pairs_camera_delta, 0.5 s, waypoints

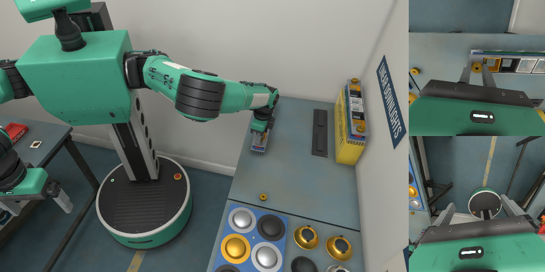R -370 164 592, 6 69 72, -100 6 2, 110. L 217 10 1027, 6 70 72, 45 -66 60, 26. Base. Camera 1633, -6 -69 -72

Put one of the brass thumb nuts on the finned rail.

R: position x=+1 y=+0 z=+0 rotation rx=+0.0 ry=-0.1 rz=+0.1 | L: position x=+1 y=+1 z=+1 rotation rx=+2.0 ry=+19.6 rz=+19.9 grip=-4 | base forward=+0 left=+0 turn_left=+0.0
